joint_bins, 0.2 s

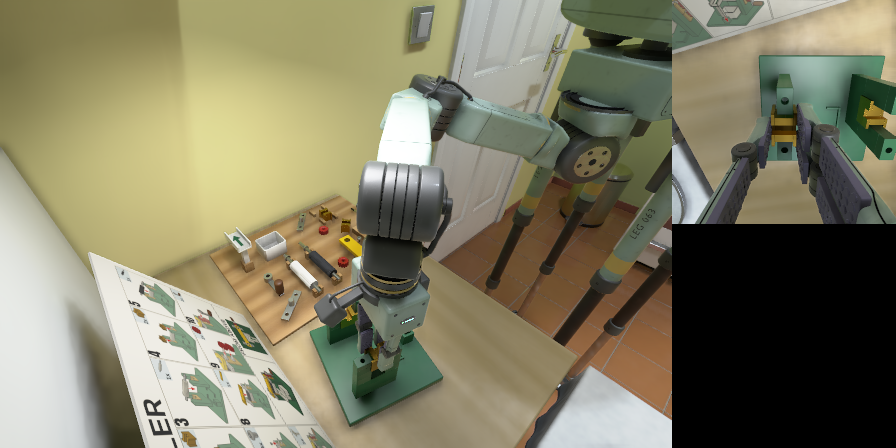R joints 15 108 -91 75 -73 94 54, 772 242 122, 0 0 -100, 12 -99 0, 21. Torso joints 588. Base. Camera 895 455 532, -22 -75 -62, -96 29 -1

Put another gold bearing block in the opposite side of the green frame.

128 127 127 129 127 127 129 0 128 128 128 128
